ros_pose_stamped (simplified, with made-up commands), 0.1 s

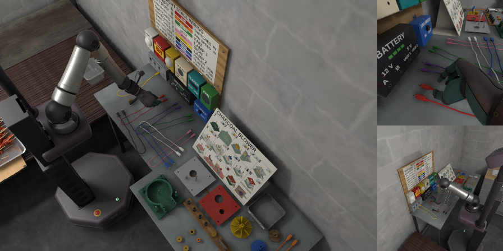R 569 -46 49, 61 0 -79, -1 -100 -1, 9, tips 15 30 124, 15 64 126, 6 44 74, -10 40 66, -21 39 60. Base. Camera 27 -1000 1634, 32 39 -87, 79 -61 1
pose: {position: {x: 0.5686, y: -0.0460, z: 0.0488}, orientation: {x: -0.946, y: 0.006, z: -0.324, w: 0.003}}
gripper: {position: 0.0093}
thumb: {thumb_x: 0.0151, thumb_y: 0.0297, thumb_z: 0.1243}
index: {index_x: 0.0154, index_y: 0.0644, index_z: 0.1256}
middle: {middle_x: 0.0064, middle_y: 0.0435, middle_z: 0.0741}
ring: {ring_x: -0.0098, ring_y: 0.0403, ring_z: 0.0660}
little: {little_x: -0.0212, little_y: 0.0388, little_z: 0.0597}
base: {forward: 0.0000, left: 0.0000, turn_left: 0.000}

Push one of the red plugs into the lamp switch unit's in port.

pose: {position: {x: 0.5682, y: -0.0477, z: 0.0447}, orientation: {x: -0.946, y: 0.005, z: -0.324, w: -0.001}}
gripper: {position: 0.0091}
thumb: {thumb_x: 0.0153, thumb_y: 0.0297, thumb_z: 0.1244}
index: {index_x: 0.0154, index_y: 0.0646, index_z: 0.1250}
middle: {middle_x: 0.0064, middle_y: 0.0438, middle_z: 0.0746}
ring: {ring_x: -0.0098, ring_y: 0.0401, ring_z: 0.0657}
little: {little_x: -0.0209, little_y: 0.0388, little_z: 0.0597}
